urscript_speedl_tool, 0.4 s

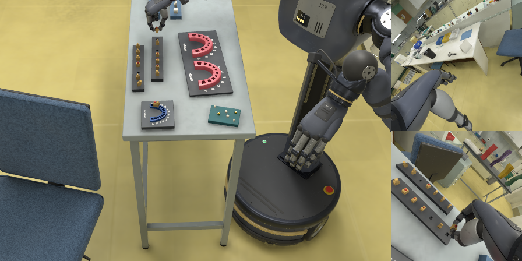R -118 1100 1494, 0 100 0, -96 0 -26, 3, tips 15 34 124, 16 59 125, 7 45 63, -10 42 56, -22 41 51. L 287 844 701, 0 100 0, 73 0 69, 96, tips 15 12 123, 21 -106 124, 4 -106 125, -13 -107 122, -28 -104 102. Base. Camera 1178, 2 75 66, 100 -3 0

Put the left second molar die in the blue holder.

speedl(in_tool([0.203, 0.062, -0.051, -0.02, -0.01, -0.70]), a=5) # right
rq_move(255) # right
set_thumb([-0.002, -0.004, 0.000]) # right
set_index([-0.001, 0.005, 0.002]) # right
set_middle([0.000, -0.002, 0.005]) # right
set_ring([-0.001, -0.004, 0.009]) # right
set_little([0.001, -0.001, 0.005]) # right
speedl(in_tool([0.000, 0.000, 0.000, 0.00, 0.00, 0.00]), a=5) # left
rq_move(0) # left
set_thumb([0.000, 0.000, 0.000]) # left
set_index([0.000, 0.000, 0.000]) # left
set_middle([0.000, 0.000, 0.000]) # left
set_ring([0.000, 0.000, 0.000]) # left
set_little([0.000, 0.000, 0.000]) # left
set_base([0.000, 0.000, 0.000])
